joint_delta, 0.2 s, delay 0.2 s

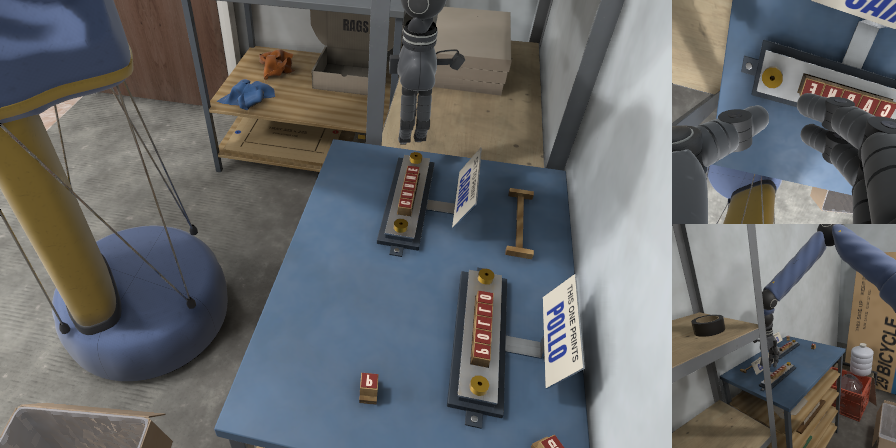R joints -28 127 -1 114 -46 17 -110, 598 -599 124, 0 0 -100, -49 -87 0, 26, tips 0 -25 175, 15 21 177, -15 27 178. Torso joints 681. Base. Camera 35 -1345 761, 33 63 -70, 88 -47 -1

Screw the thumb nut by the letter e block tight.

R630490434542447531691564t500468501i500535501m500529500 T501 B500500500
